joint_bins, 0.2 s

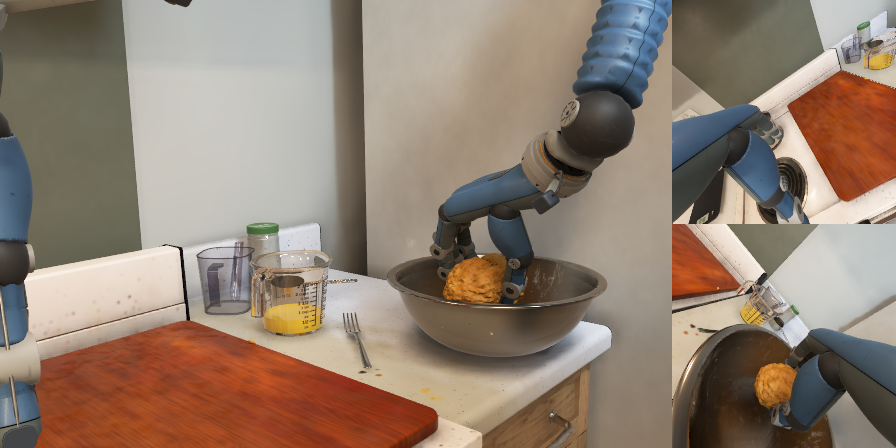R joints 118 4 24 111 43 56 -52, 711 -188 81, 18 -30 -94, 98 0 19, 59, tips 28 33 197, 37 115 199, 7 121 200, -22 123 193. L joints 149 35 -14 111 -13 4 -25, 643 539 192, 0 0 -100, -100 0 0, 154, tips 26 17 196, 37 -167 198, 7 -168 200, -22 -169 194. Torso joints 434. Camera 200 644 345, 69 -70 -17, -72 -70 -3

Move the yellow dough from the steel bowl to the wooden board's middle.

143 126 134 132 145 124 117 69 128 129 127 128 127 128 128 127 128 128 127 128 127 128 128 128 128 128 128 255 128 128 128 128 128 128 128 128 128 128 128 128 129
